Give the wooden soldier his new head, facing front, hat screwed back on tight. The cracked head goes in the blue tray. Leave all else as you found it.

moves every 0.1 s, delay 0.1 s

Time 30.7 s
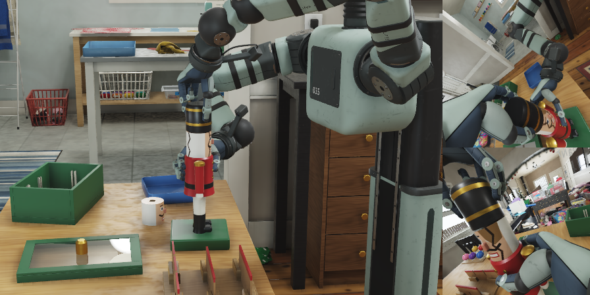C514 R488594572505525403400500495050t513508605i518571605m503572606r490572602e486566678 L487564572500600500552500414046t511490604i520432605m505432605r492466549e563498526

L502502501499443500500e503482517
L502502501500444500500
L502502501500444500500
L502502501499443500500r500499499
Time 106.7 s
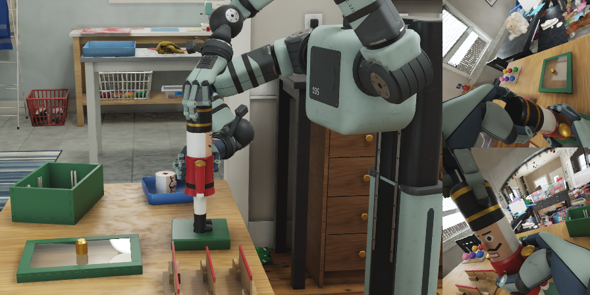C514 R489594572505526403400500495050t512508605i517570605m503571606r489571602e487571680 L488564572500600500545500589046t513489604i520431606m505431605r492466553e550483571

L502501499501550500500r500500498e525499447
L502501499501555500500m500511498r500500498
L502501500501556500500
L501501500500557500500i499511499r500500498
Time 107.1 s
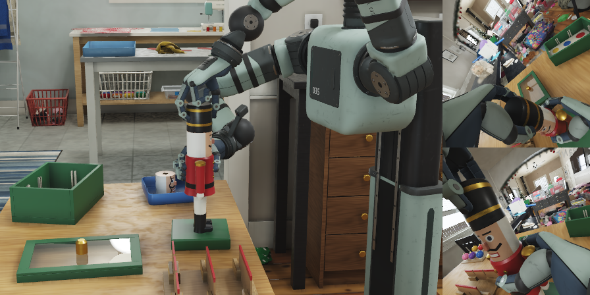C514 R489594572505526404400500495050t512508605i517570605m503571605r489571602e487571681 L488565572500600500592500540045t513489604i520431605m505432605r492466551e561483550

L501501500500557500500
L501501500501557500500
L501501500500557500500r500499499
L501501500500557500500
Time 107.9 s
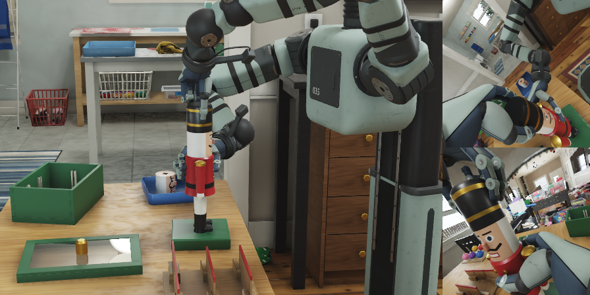C514 R489594572505526404400500495050t512508605i517570605m503571605r489571602e487571681 L488565572500600500517500401046t512489604i520431605m505432605r492465548e559498528

L502501499500556500500
L502501499500557500500
L502500499500555499500
L502500499500546499500
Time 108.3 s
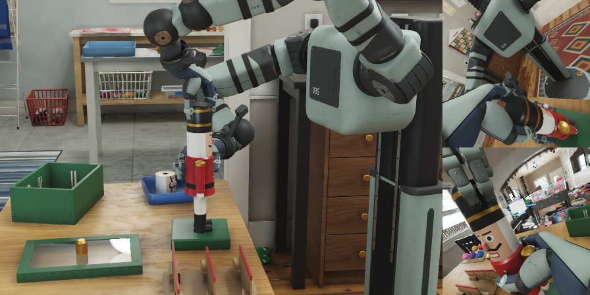C514 R489594572505526404400500495050t512508605i517570605m503571606r489571602e487571681 L487565572499600500437500422046t512489604i520431605m505432605r492464547e543498545

L503500498500533500500t501483497i499509499m500509498
L503500498500518500500t500494500i500503500m500504500
L503500498500506500500t500501500i500499500m500499500
hold
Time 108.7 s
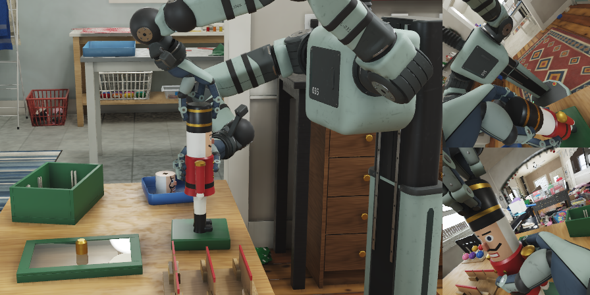C514 R489594572505526403400500495050t512508605i517570605m503571606r489571602e487571680 L487565572500600500411500455047t512490604i520431605m505431606r492464547e536499557

L502501499500498500500t501500500i500499500m500499500
L502501500500482500500t501500500i500499500m500499500
L502501500500463500500t501502500i500497500m500498500
L503501499500450500500t500503500i500497500m500497500
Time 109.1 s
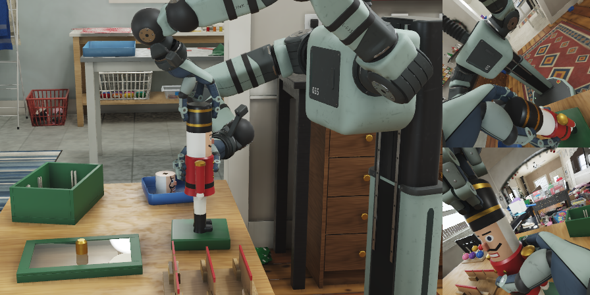C514 R489594572505526403400500495050t512508605i517570605m503571606r489571602e487571680 L487565572500600500416500446050t512491604i520429605m505429606r492464547e537499554

L503501499500444501500m500498500
L502500500499442501500t500502500i499500500m501500500r500501503e535503455
L502500501500441500500i500501500r500502505
L502501500500441500500t501500500r500502505
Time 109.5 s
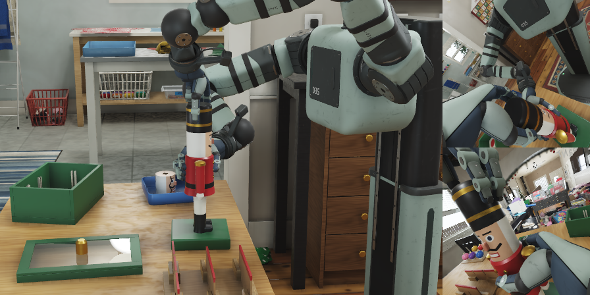C514 R489594572505526404400500495050t512508605i517570605m503571606r489571602e487571681 L488565572500600500493500400055t512494604i520427605m505427606r492465548e550498535

L501501500500441501500t500499500r500501505
L501500500499441501500
L501500500499441501500r500500503
L501501500500440501500
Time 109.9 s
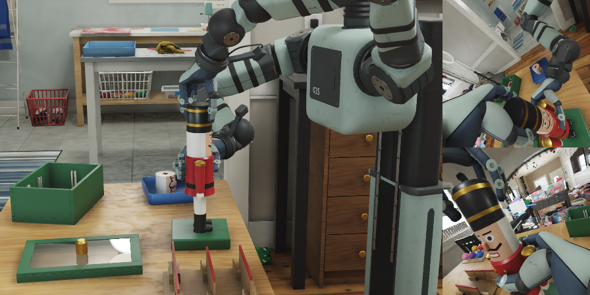C514 R489594572505526404400500495050t512508605i517570605m503571606r489571602e487571681 L488565572501600499573499432054t513494604i520428605m506428606r492467554e565498524

L501501500500441501500
L501500499500442500500
L501500499500442500500m500501499
L501501500499442501500
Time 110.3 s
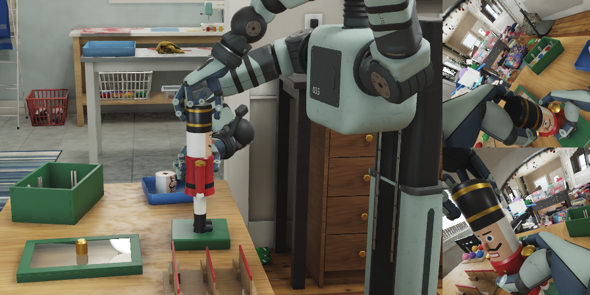C514 R489594572505526404400500495050t512508605i517570605m503571606r489571602e487571681 L488565572501600500599499513054t513494604i520427605m506427606r492467555e565488537

L501501500499441501500e466490565
L501501500500444501500
L501501500500451501500
L502501500500468500500e483506535
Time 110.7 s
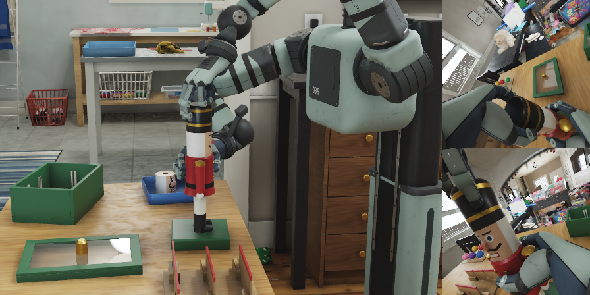C514 R489594572505526403400500495050t512508605i517570605m503571606r489571602e487571680 L488565572500600500557500582053t513494604i520428605m506428605r492467555e553482564

L502501500500487500500
hold
hold
Lt500499500i500501500m500501500
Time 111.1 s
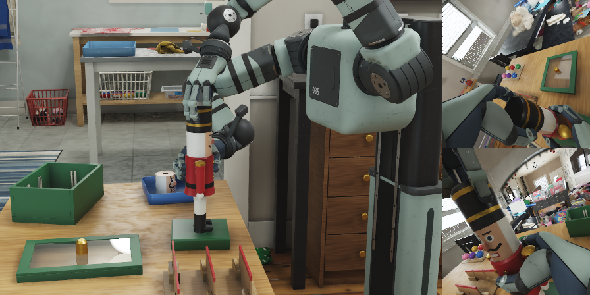C514 R489594572505526404400500495050t512508605i517570605m503571606r489571602e487571680 L488565573500600500539500592053t513494604i520428605m506428605r492467555e549484572

L501501500501501500500t500495500i500505500m500504500
Lm500505500
Lt500495500i500505500
Lt500498500i500501500m500501500
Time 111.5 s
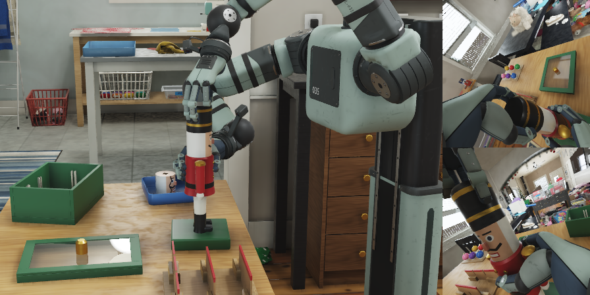C514 R489594572505526404400500495050t512508605i517570605m503571605r489571602e487571681 L488565573500600500540500592049t513491604i520430605m505430605r492467555e549484572

Lt500493500i499503500m500502500r500499499
Lt500489499i499505500m500504500r500500497
L502501500500502500500
L502501499500512500500i500506500m500506499r500500498
L502501499500525500500r500500498
L502501499500540500500r500500498
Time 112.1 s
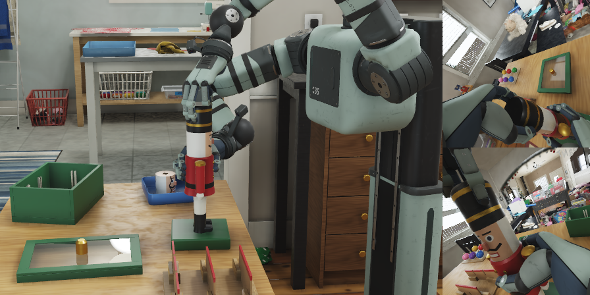C514 R489594572505526403400500495050t512508605i517570605m503571606r489571602e487571680 L488565573500600500547500588047t513490604i520430605m505431605r492466553e551483570

L502501499501551500500r500500498
L502501499501556500500
L502501500501557500500r500500498
L502501500501558500500e520528437
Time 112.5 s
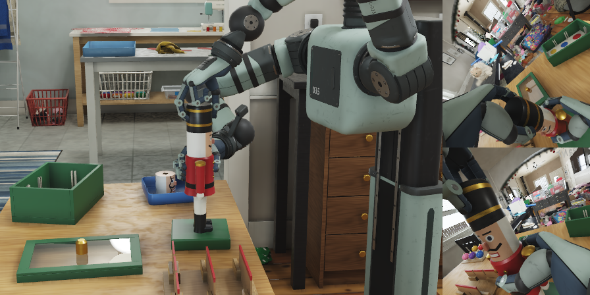C514 R489594572505526404400500495050t512508605i517570605m503571606r489571602e487571681 L488565572500600500593500537047t513490604i520431606m505431605r492466551e561482550

L501501500501558500500
L501501500500558500500t501490499r500499498
L501501500500558500500
L501500500500556500500
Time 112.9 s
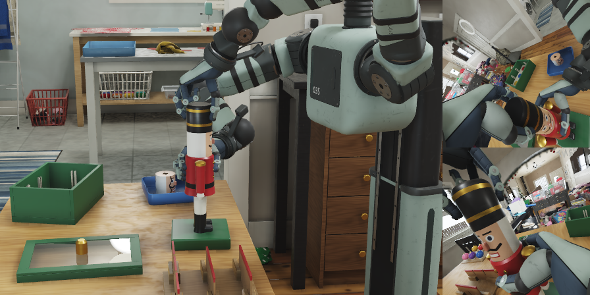C514 R489594572505526404400500495050t512508605i517570605m503571605r489571602e487571681 L488565572501600500583500444046t512490604i520431606m505431605r492466548e568494528

L501500500500553501500
L502500500501546500500t501490499r499499499
L502500500501540500500
Rm499489497r501495500 L502501500500537500500
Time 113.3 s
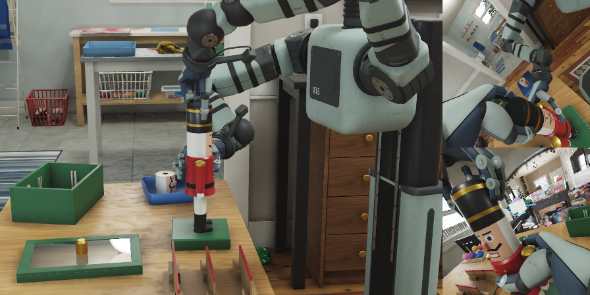C514 R489594572505526404400500495050t512508605i517570605m503571605r489571602e487571681 L488565572500600501523501403047t513490604i520431606m505431605r491465547e560498528

L502500500500536500500
L502500500500535500500
L502500499500536500500
Rt502533493i501483498 L502500499500536500500t496489499m500504499r500499500
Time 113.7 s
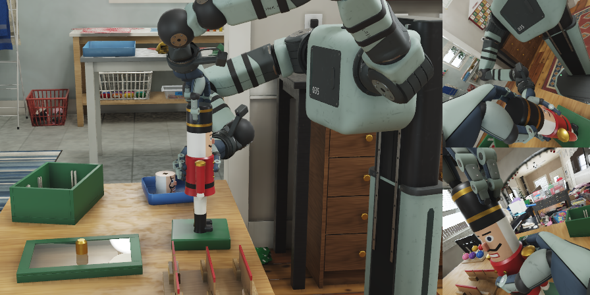C514 R489594572505526404400500495050t512507605i517570605m502571605r490571602e487571681 L487565572500600501470500405047t516490605i520431606m505432605r491464547e549498537

L502501499500536500500
L502501499500536500500
L501501499500534500500t494490499
L501501500500528500500
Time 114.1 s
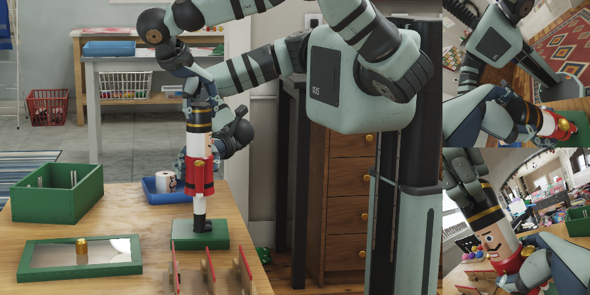C514 R488594572505526404400500495050t513508605i518570605m502571605r490571602e487571680 L488564572500600501425500434046t517489605i520431606m504431605r491463547e540498549

L502501500500521500500t493490498m501506499
L502501499500511500500
L502501500500504500500
hold
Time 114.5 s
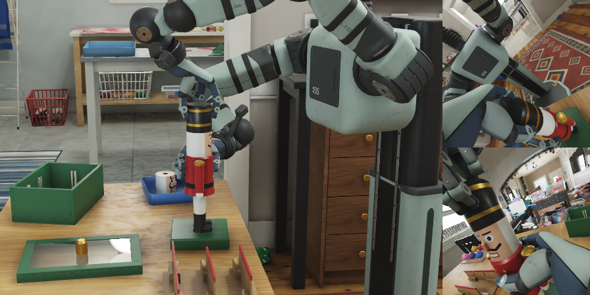C514 R488594572504526403400500495050t513508605i518570605m502571605r490571602e487571680 L487564572500600501411501455046t515489604i520431606m504431605r491463547e536499557

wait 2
Lt495493500i500504500m501504500
Lt498498500i500501500m500501500
Rt501525496i499487499m501492499r500496500 Lt500501500i500499500m500499500
Rt500509500i500495500m500497500r500499500 L502498499
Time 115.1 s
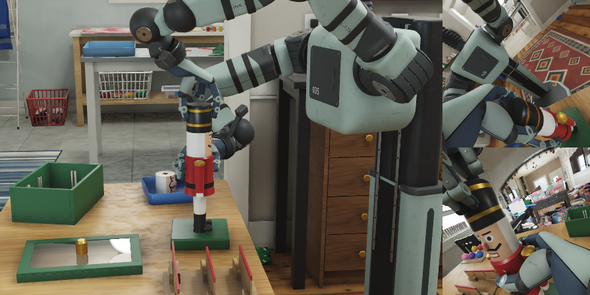C514 R488594572505526404400500495050t513508605i518570605m502571605r490571602e487571680 L488564572500600501411501455048t515491605i520431606m505431605r491463547e536499557

Rt500499500i500501500m500501500r500501500 L502494499i500499500m500499500
L502486499t500501500i500499500m500499500
R502500502i500501500m500501500r500501500 L502480499500499501500t500503500i500497500m500497500e502497502
R502498507t500500499i500501500r500501500 L503476497500497502500t500507500i500493500m500494500r500501502
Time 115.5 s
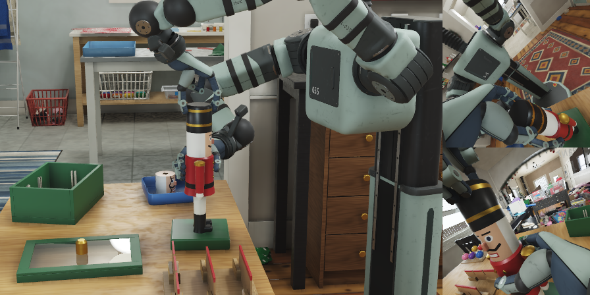C514 R488594572505526404400500495054t513505605i518572605m503572605r490573602e487571680 L487560572500600501411501455050t515492604i521429606m505429605r491463547e536498556

R502495514t500498500i500503500m500503500r500503500 L505476494500493502500t499502500i500498500m500498500r500501504
R501493521t500494500i500506500m500507500r500507500 L508479488500487504500t498503500i499497500m500496500r500501504
R500491526t500491500i500509500m500510500r500509500 L511484483501481507500t498505500i499496499m501494500r500501505
R500490529t500491500i500510500m501511500r500511500 L513487478501476509500t499508500i500491499m501491500r501501504
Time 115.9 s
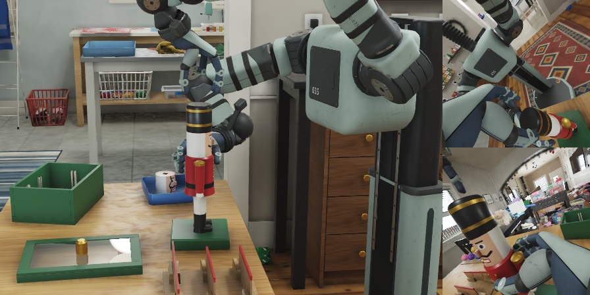C514 R488591580505526403400500495063t513501604i518576606m502577605r490577602e487569686 L489550569495600500418496442059t514496604i520425606m505425605r491465550e542493553

R501489531t500491499i500508500m501510500r500509500 L515490475502472509500t499511500i500491500m500489500r501501504
R501488532t500493499i500507499m501507500r500507500 L515491475502471510500t500510499i500490499m500490500
R500489531r500505500 L514491476501472510500t500507499
R500490528 L513492478501474509500i500496499
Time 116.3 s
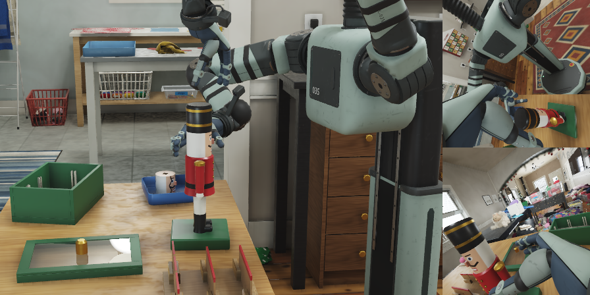C514 R487585593505526404400500495080t513491604i518587605m503588605r489588602e489563701 L494545558481598498450489414081t513508604i520413605m505412605r492466555e559487542

R500492524m500501500 L511494481501478508500
R501495517 L508496486501485505500
R501497510 L505497491501490503500
R501500504
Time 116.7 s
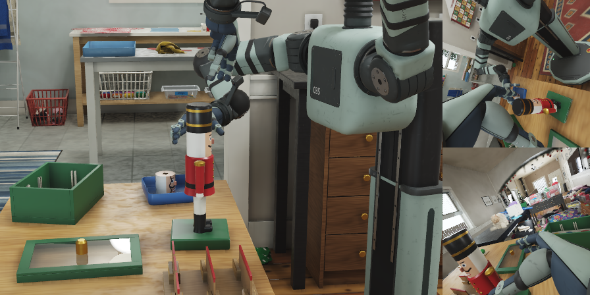C514 R487582603505526403400500495080t513490603i518589604m504590605r489590602e493558713 L497542551473596493478487403081t513510603i520410604m505410605r492466555e574486535

R501501501
L502501499500500500500
hold
hold
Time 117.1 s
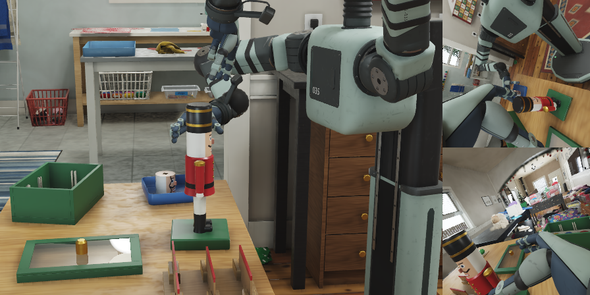C514 R487581604505526403400500495080t513490603i518589604m504590605r489590602e494557715 L497542550472596493481487403081t513510603i520410604m505410605r492466555e576486534

hold
hold
hold
hold
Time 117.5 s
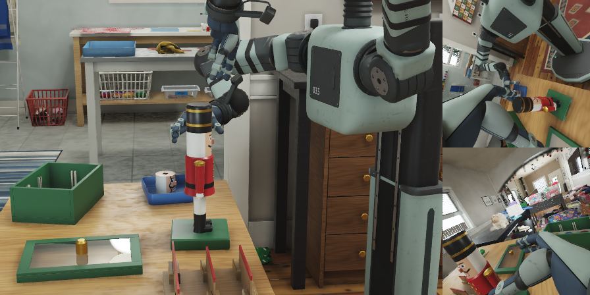C514 R487581604505526403400500495080t513490603i518589604m504590605r489590602e494557715 L497542550472596493480487403081t513510603i520410604m505410605r492466555e576486534

hold
hold
hold
hold
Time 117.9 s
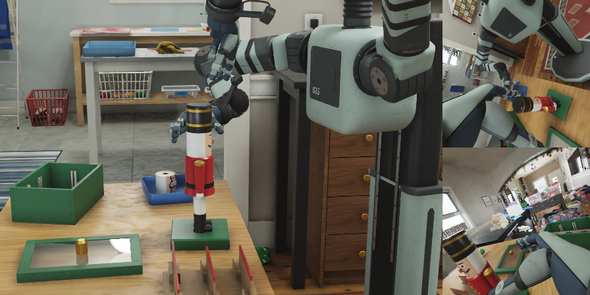C514 R487581604505526403400500495080t513490603i518589604m504590605r489590602e494557715 L497542550472596493480487403081t513510603i520410604m505410605r492466555e576486534

done
